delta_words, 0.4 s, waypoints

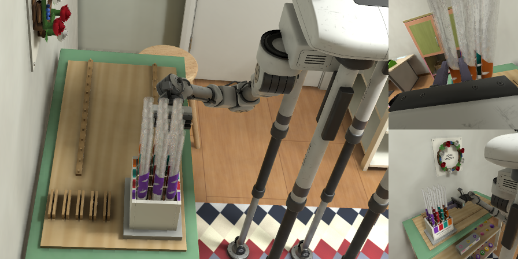R 89 1134 1136, 5 0 -100, -100 0 -5, 26. Base. Camera 1366, 9 69 72, 99 -13 0

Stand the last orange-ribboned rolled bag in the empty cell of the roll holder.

R left 11 up 2 away 63 cw 2 B500500500
